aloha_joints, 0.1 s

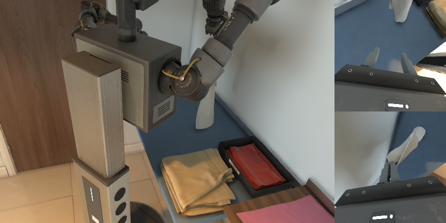R joints 143 18 -108 116 -69 15 100, 510 -115 504, 49 3 -87, -87 4 -49, 4. L joints 97 53 -107 122 -44 2 80, 472 186 238, 13 -56 -82, -98 -21 -2, 59. Torso joints 797. Base. Camera -611 -678 924, 67 49 -56, 62 -78 5
[1.687, 0.925, -1.863, 2.138, -0.761, 0.040, 1.399, 0.54, 2.488, 0.312, -1.893, 2.027, -1.201, 0.262, 1.744, 0.04, 0.797, 0.000, 0.000, 0.000]

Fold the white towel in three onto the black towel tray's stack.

[1.666, 0.928, -1.851, 2.162, -0.725, -0.019, 1.436, 0.54, 2.490, 0.286, -1.908, 1.994, -1.213, 0.272, 1.834, 0.06, 0.798, 0.000, 0.000, 0.000]
